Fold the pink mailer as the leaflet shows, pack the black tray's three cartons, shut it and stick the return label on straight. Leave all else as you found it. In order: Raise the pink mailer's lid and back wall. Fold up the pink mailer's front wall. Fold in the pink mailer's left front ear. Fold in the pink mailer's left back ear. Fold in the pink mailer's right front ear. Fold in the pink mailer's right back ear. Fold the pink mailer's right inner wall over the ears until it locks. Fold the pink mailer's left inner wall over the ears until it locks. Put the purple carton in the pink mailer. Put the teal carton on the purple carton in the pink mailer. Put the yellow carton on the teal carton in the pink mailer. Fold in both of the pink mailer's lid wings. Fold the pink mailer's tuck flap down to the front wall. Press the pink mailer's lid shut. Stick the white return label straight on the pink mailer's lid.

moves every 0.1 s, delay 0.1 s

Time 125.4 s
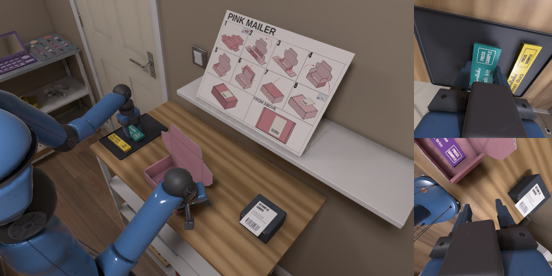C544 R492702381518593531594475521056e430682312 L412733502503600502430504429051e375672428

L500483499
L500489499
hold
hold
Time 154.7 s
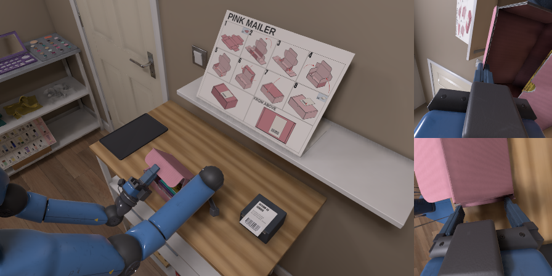C544 R485723404470589534575500566093e449668325 L455702421566450556538586533002e356681374

L503508505497499502520
L503511505492499508500
L502511504490499511510
L501510503488499513500
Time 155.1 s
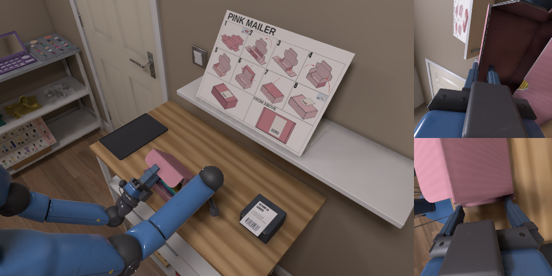C544 R485723404471589534576500566093e449668326 L456705422569460560530592526032e352682373

L501510503487499514500
L501510502487500515500
L500510502487500515505
L500509501487500514500
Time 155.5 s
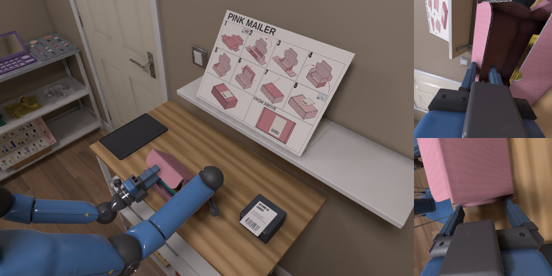C544 R485723404471589534576500566093e449668326 L455708422575487565509599508038e341682370

L500507501488500514500
L500507501488500514500
L500507501487500514506
L499507500487500514500
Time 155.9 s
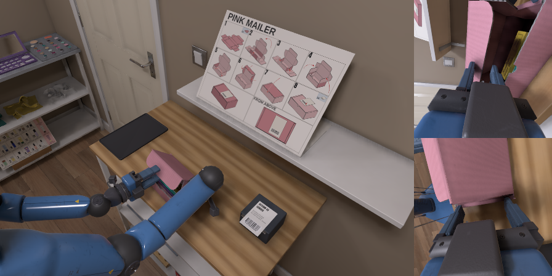C544 R485723404471589534576500566093e449668326 L454709421575514565490599491045e335681369

L499507500488499515504
L499509500488499515500
L499509499487500515500
L498509498487500515500
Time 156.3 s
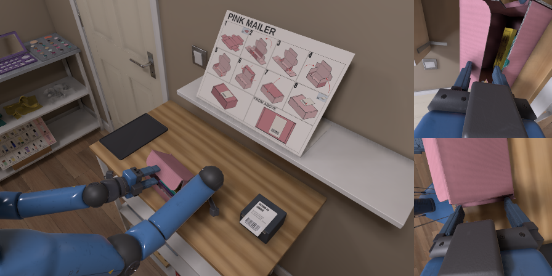C544 R485723404471590534576500566093e449668326 L452711420569540560470592474049e334681369

L498510498488500514500
L500508499491500510500
R499515498498500498500 L502506501
hold
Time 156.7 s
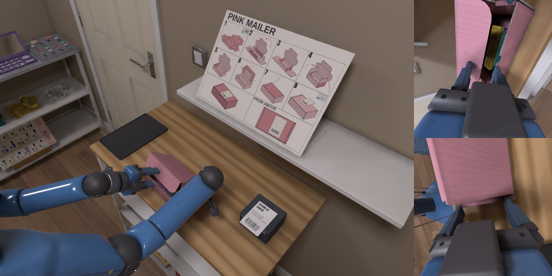C544 R485723404471590534576500566093e449668325 L451713418563555555459584464049e337681369

hold
L502509501497500503500
L500514500495499505500
L500516500496499505500
